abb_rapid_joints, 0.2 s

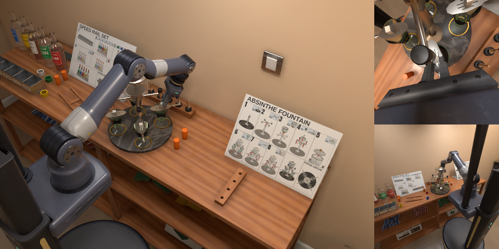R joints 6 71 42 16 91 32, 613 1 151, -35 31 -89, 66 75 0, 15. Torso joints 582. Base. Camera -373 -832 1290, 58 41 -71, 58 -82 0
MoveAbsJ [6.1,70.9,41.5,15.6,90.8,32.4], vmax, fine, tool0;
g_MoveTo 15.0;
Set_torso [582.3];
Set_base [0.0,0.0,0.0];

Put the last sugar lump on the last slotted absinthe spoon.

MoveAbsJ [5.8,70.6,42.7,15.5,90.0,32.1], vmax, fine, tool0;
g_MoveTo 10.1;
